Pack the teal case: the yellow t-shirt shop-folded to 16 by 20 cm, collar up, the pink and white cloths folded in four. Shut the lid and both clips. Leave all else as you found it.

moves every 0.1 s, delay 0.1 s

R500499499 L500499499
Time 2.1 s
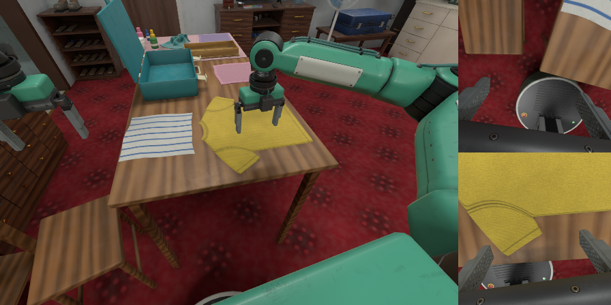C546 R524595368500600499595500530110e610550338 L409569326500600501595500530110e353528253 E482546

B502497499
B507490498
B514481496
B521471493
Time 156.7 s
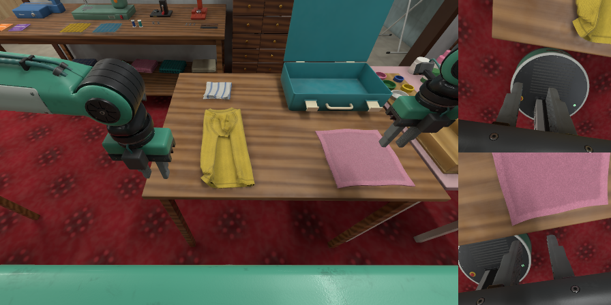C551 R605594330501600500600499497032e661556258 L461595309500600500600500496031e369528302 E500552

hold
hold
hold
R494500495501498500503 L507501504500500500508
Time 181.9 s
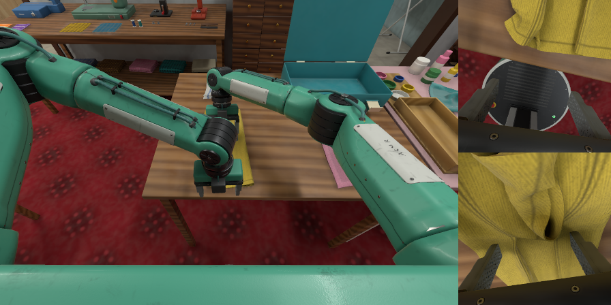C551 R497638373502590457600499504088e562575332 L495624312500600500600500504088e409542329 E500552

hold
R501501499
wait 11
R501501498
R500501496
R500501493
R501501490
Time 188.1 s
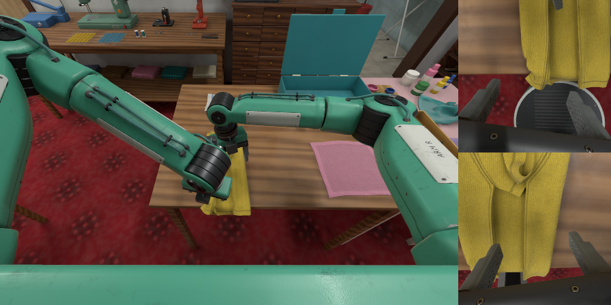C551 R507639346517598491594486531085e587573330 L485629314489595528595518476082e413538330 E500552

R511500489511488497497 L490504501509510505500
R511499489511488497500e508490500 L490505502509511506500e510495502
R511499489511488497500e508489500 L490505502509511506500e512496502
R511499488512487497500 L491505501510511506500e512500503
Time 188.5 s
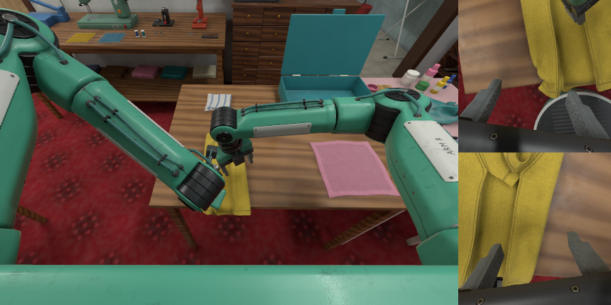C551 R513640341522597514585475546082e591569330 L480632316488589544588531463082e417536330 E500552

R511499488512487497500 L490506501510512506497e511501503
R511499488512487496500 L491507501510512506500e514503503
R510499488512487496497 L491506501510512506500e515503503
R510499487513486497500 L492507501511512506500
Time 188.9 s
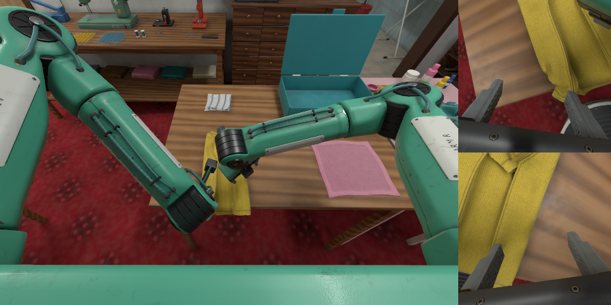C551 R517639337522592533575463555078e593565329 L476634316489581558578543455079e423537332 E500552

R510498487513486497500 L492507501511512506500
R509499486513486496500 L493507500510512506500
R509499486513486496497 L493506501510513506497
R508499486513487497500 L494506501511513506500
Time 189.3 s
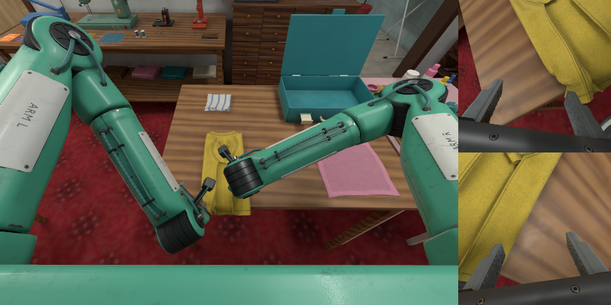C551 R521639331517582554560448561076e594564329 L473638317495570571565557449076e431541333 E500552

R508499485513487497500 L495507500511513507500e507523503
R509500484513486497500 L496508499510512506500e481540501
R508502483513486496496 L495508500510512506500
R507504482513487496500 L495508499510512506500e451553491
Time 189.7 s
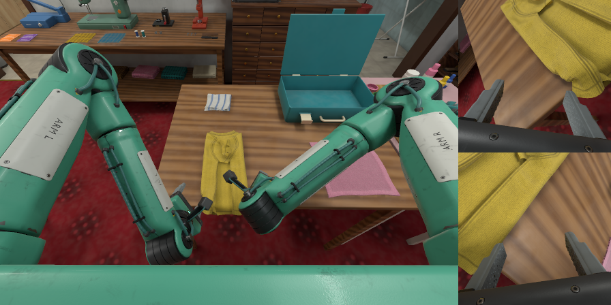C551 R525640325507569572544433560072e592565330 L471641318503558582549570448076e426556334 E500552

R507505482512488497500 L496508498510512505496e448550486
R507505483512488497500 L497508497510511505500e453544483
R507506483512488497496e491515500 L498508497510512505500e458537480
R505507485511488497500e499521497 L498508497510511505500e462531480
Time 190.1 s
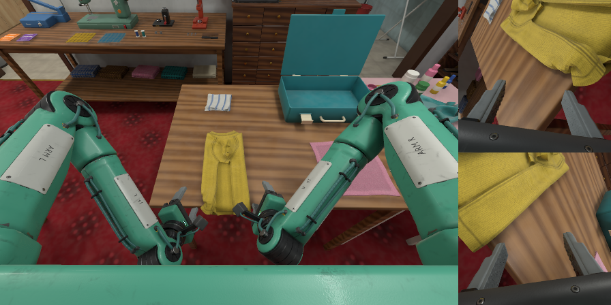C551 R528642317495555583530421554068e587570331 L470645317513546588534581452072e406576327 E500552

R504507488511488497500e506523494 L499508497509511505500e466526479
R503507491511489497500e517527490 L500507496509511505500e469521480
R503508493510489497500e531531483 L499507496509511505497e472517479
R502508495510490498500e537530479 L499507495508510504500e476514481
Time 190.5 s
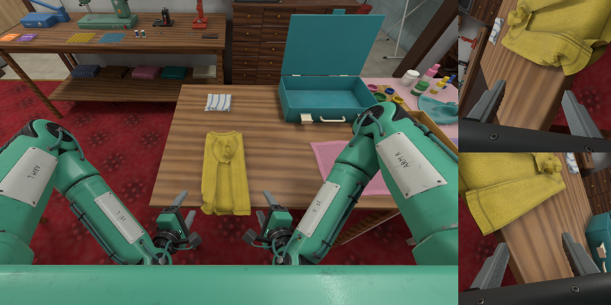C551 R529646313481541589516412544068e594582326 L469649316525534591519590461069e393586318 E500552

R502507497510490498500e535525478 L500507495507509504500e481511482
R501509497509491498500e530520479 L500507496507508504500e483510485
R500510497508491498500e525516481 L500507496507508504500e485508486
R499510498508491498500e521513483 L500507496506508503500e487506488
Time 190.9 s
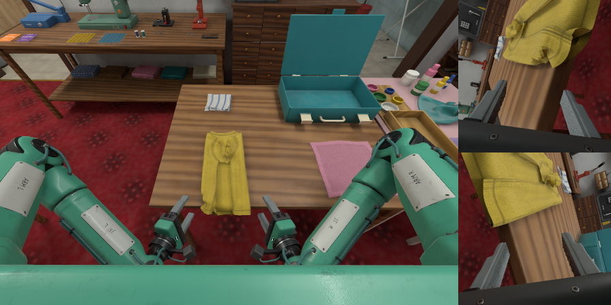C551 R529650312471531590509407535068e607591317 L469652315533527590510594468069e385591312 E500552

R500510498508492498500e518510485 L500506496506507503497e489504490
R500510498507493498500e514509488 L501505497505506503500e491504491
R499510498506494499500e511507490 L501504497505506503500e492503492
R499508499505494499500e509505492 L500504497504506502500e493501493
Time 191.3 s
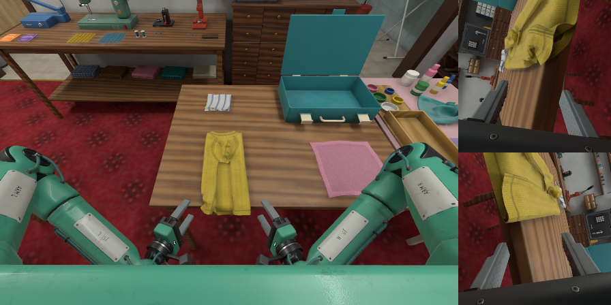C551 R529655312461522589502403525068e613596311 L469655314542521588502597476066e381593307 E500552

R499507499504495499500e507503494 L500504497504505502500e495501495
R500504499503497499500e504502497 L500502497
R500501499
hold
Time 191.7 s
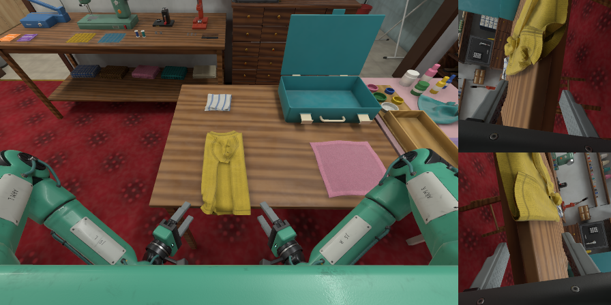C551 R529656312458519588500402521068e615597310 L469655313544519587500598478066e380594306 E500552

hold
R493499499e502505495 L507500500e499505496
R486499500e503512491 L514500500e498512491
R481500500e500517490 L519500500e500517490
R477500500499500500500e496519491 L522500500e504519492
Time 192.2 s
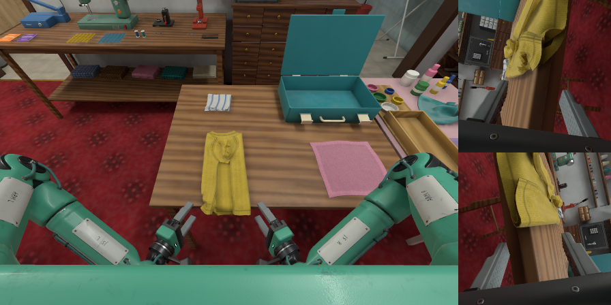C551 R525657312458519588500402522068e615602307 L473656313544519588500598478066e380598303 E500552

R475500500e493520491 L525500500e507520492
R476500501e493520490 L524500500e507520492
R479500500e495519489 L521500500e505518490
R484499500e498516489 L515500500e502514490
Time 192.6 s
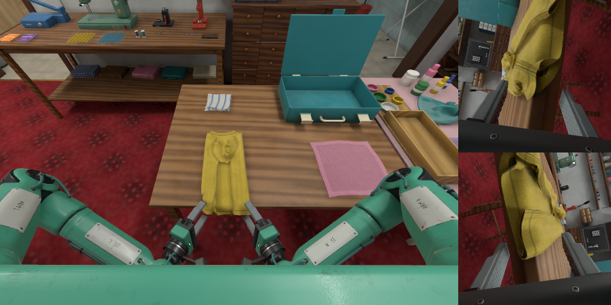C551 R513657313458520588500403523068e612611302 L484656314544520588500598478066e383607299 E500552

R491499500e499509493 L509499499e500508493
hold
hold
R501499499500500500487 L500500499500500500489
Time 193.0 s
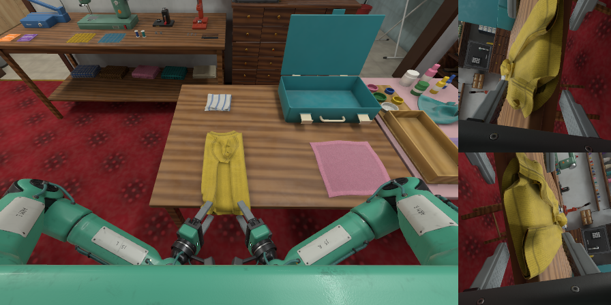C551 R511657313458520588500403522068e612613300 L486656314544520588500598478066e383610297 E500552

Re503502496 Le497500497
L500499499e495502494
Re503502495
hold
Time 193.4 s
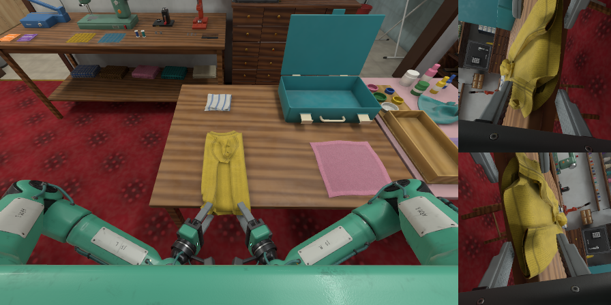C551 R511657313458520588500403522055e613614299 L486656314544520588500598478055e382610296 E500552

hold
hold
R500499499500500500489 L500499499500500500489
R500498499 Le496502495
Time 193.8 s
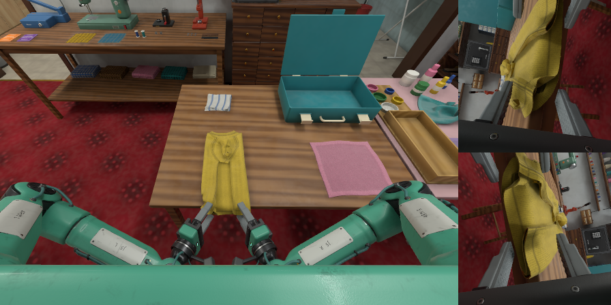C551 R511657313458520588500403523053e613614298 L486656314544520588500598478055e382610296 E500552

L500498499
hold
hold
hold
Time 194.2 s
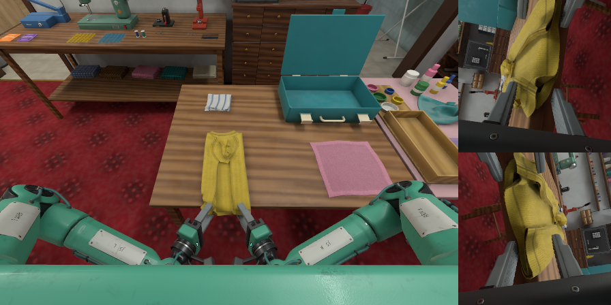C551 R511657313458520588500403523044e614614298 L486656314544520588500598478044e381611294 E500552

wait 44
R500499499500500500489 L500499499500500500490
hold
hold
L500499500500500500497
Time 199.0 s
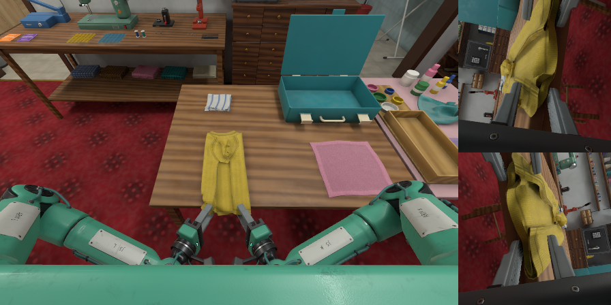C551 R511657313458521588500403523033e614614298 L486656314544520588500598478034e381611294 E500552

hold
hold
R500499500500500500489 L501499499500500500490
hold
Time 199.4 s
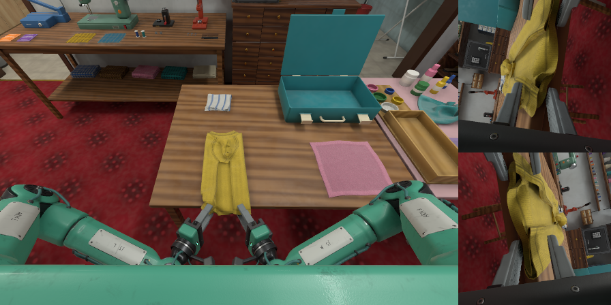C551 R511657313458521588500403523021e614614298 L486655314544520587500598478021e381611294 E500552

R500498499 L500499499
hold
hold
R500499499501500500491 L500499499501500500492
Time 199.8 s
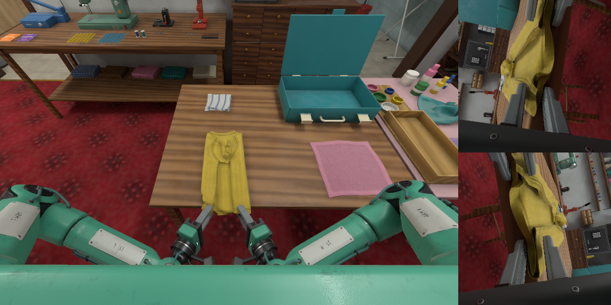C551 R511656313458521588500403523022e614614299 L486655314544520587500598478021e381611294 E500552

hold
L500499499500500500497
L500499499500500500493
hold
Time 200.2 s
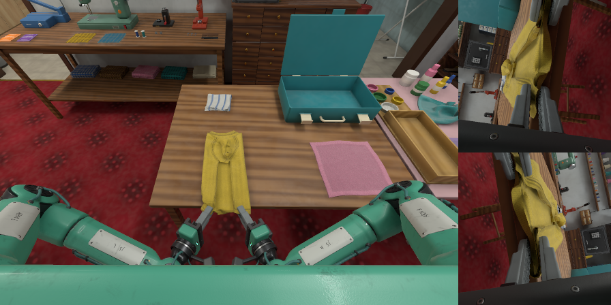C551 R511656313458520588500402522013e613614298 L486655314544519588500598479006e381611294 E500552

L500500499500500500507
R500499500500500500496
L501499499500500500495
R500498499500500500497
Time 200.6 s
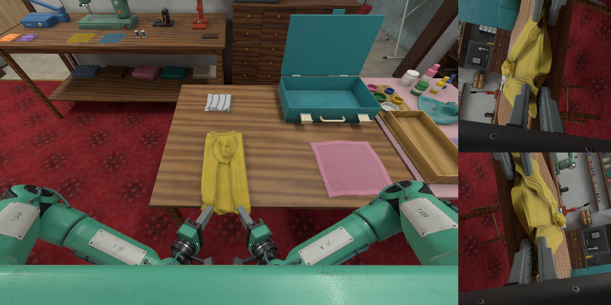C551 R511656313458520588500402522006e614614298 L486655314544519588500598479008e381611294 E500552

L500499499500500500497
hold
L500499499500500500503
L500499500500500500495
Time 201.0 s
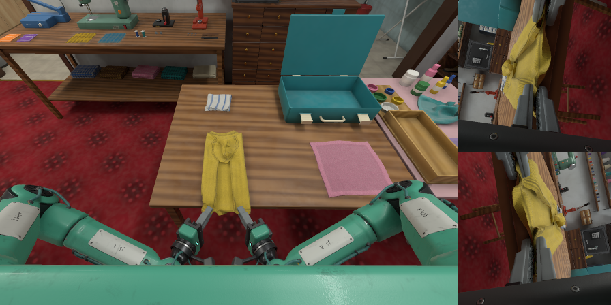C551 R511656313458520588500402522006e614614298 L486655314544519588500598479008e381611294 E500552

R500500499500500500490
L500500499
hold
hold
hold
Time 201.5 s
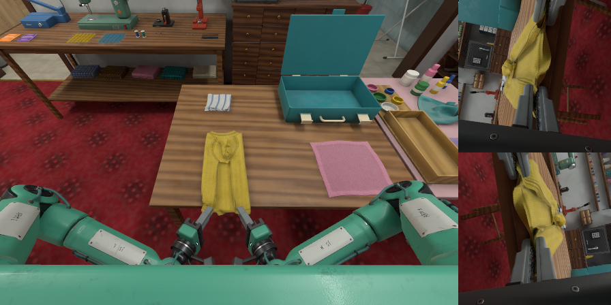C551 R511656313458520588500403522005e613614298 L486655314544519588500598479005e381611294 E500552

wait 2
R501495503497500500500 L500495503497500500500
R501490507494500500500 L500491507494500500500
R500487509493500500500 L500488509493500500500
R500487509493500500500 L500487510493500500500
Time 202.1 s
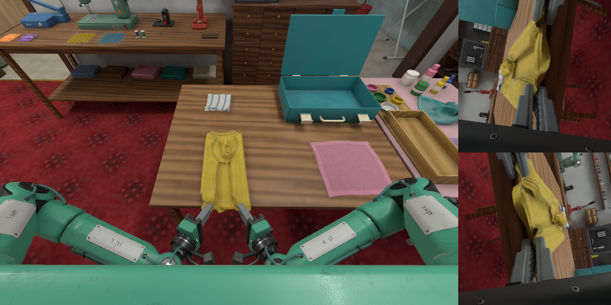C551 R511653315458526587500404529005e616610300 L486652317544525586500596472005e379607296 E500552

R500486511492500500500e506482510 L499486511492500500500
R500486511492500501500e505480511 L499486511491500500500
R500485512491500501500e506480510 L500485512491500500500
R500484512491500500500 L500484512491500500500
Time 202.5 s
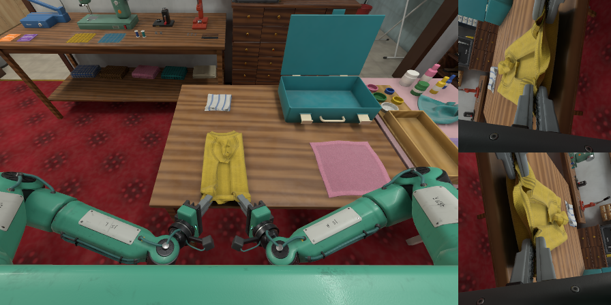C551 R511647321458536583501409541005e618603304 L486646322544536582500592460005e376600299 E500552

R500483513490500500500 L500483513490500500500
R500483513490499500500 L499482513489500500500
R500482514489499500500 L499482514489500500500
R500481515489500500500 L500482515489500501500e497469512
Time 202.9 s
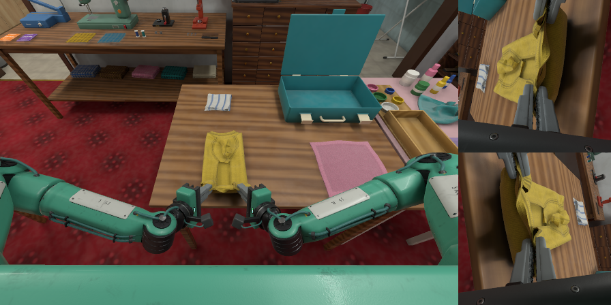C551 R511640327457549576501416554005e621593307 L486639328545548575500584446005e373589302 E500552

R500480515488500500500 L500481515489500501500e498467512
R500480515488500500500 L500480516488500500500e497465510
R500480515488500500500 L499480516487500500500e496464508
R500479516488500500500 L499479517487500500500e498461508
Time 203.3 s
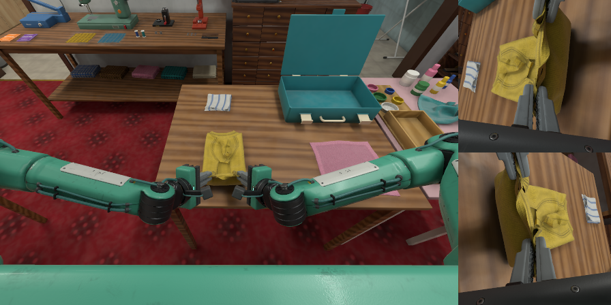C551 R511632334457561567501427568005e623579311 L486631335544561566499573432005e372575306 E500552

R500479517487499500500 L499479517487500500500e499463506
R500479517487499500500 L499478517487500500500e500462505
R500480517486500500500 L499479517486500500500e503462505
R500481517486500499500e500481502 L500482517486500501500e504466505
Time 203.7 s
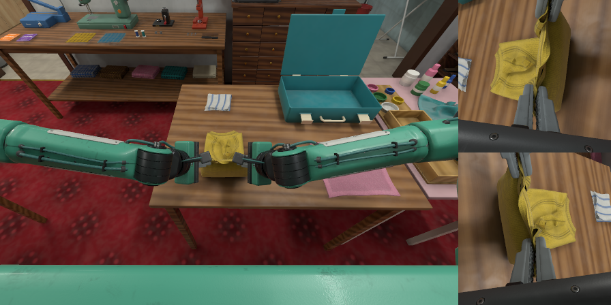C551 R511621343457574552501443582005e625564313 L485620344544574551499557418005e371558309 E500552

R500485517486500499500e498469504 L500486518486500501500e506471505
R500491517486500500500e495467505 L499490518486500500500e506475504
R500496518487500500500e494476505 L499496518486499500500e508480506
R500502518487500500500 L499502518487499500500
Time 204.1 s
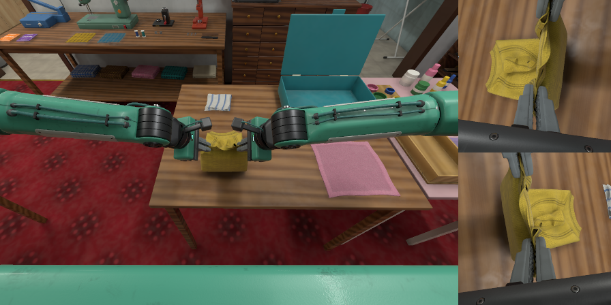C551 R511619350457582538501459591005e623553315 L485618351544582536499541409005e374547311 E500552

R500507519486500500500 L500507519487500500500
R500511519486500500500 L499511519487500500500
R499514519487500500500 L499514518486500501500
R499515518487500501500 L499515518487500501500
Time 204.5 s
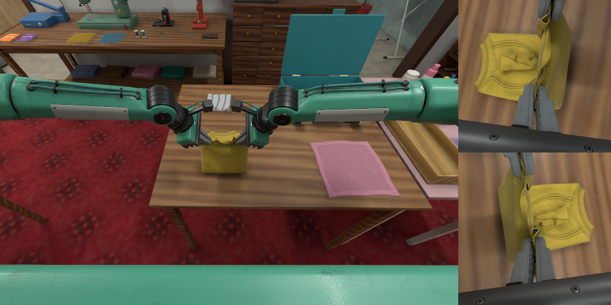C551 R510623358457588521501478597005e619553318 L485622360544588519498522403005e379547314 E500552

R499516518487500501500 L500515518487500500500
R500515517488500500500 L500515517488500500500
R500515517488500500500e491510505 L500514517488500500500e518514512
R500514517488500500500e481514510 L499515517488499500500
